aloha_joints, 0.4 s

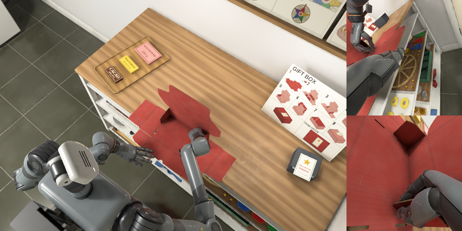R joints 25 43 -45 106 37 -54 -11, 574 -115 840, 24 -16 -96, 52 85 -2, 0, tips 17 37 123, 24 50 123, 6 50 123, -13 51 119. L joints -29 33 -29 140 31 -58 -26, 312 103 813, 6 -9 -99, -53 84 -11, 28, tips 58 -103 74, 33 -143 96, 6 -153 101, -22 -145 97. Torso joints 681. Base. Camera 29 -406 2245, 37 30 -88, 59 -81 -3
[-0.513, 0.582, -0.508, 2.442, 0.534, -1.005, -0.462, 0.30, 0.058, -0.103, 0.074, 0.033, -0.143, 0.096, 0.006, -0.153, 0.101, -0.022, -0.145, 0.097, 0.431, 0.743, -0.780, 1.857, 0.644, -0.934, -0.184, 0.00, 0.017, 0.037, 0.123, 0.024, 0.050, 0.123, 0.006, 0.050, 0.123, -0.013, 0.051, 0.119, 0.681, 0.000, 0.000, 0.000]

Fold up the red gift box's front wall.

[-0.550, 0.480, -0.624, 2.225, 0.459, -0.775, -0.555, 0.30, 0.058, -0.103, 0.075, 0.034, -0.143, 0.096, 0.006, -0.153, 0.102, -0.022, -0.145, 0.097, 0.435, 0.730, -0.795, 1.815, 0.654, -0.919, -0.201, 0.00, 0.021, 0.070, 0.107, 0.023, 0.033, 0.115, 0.006, 0.043, 0.120, -0.013, 0.050, 0.119, 0.681, 0.000, 0.000, 0.000]
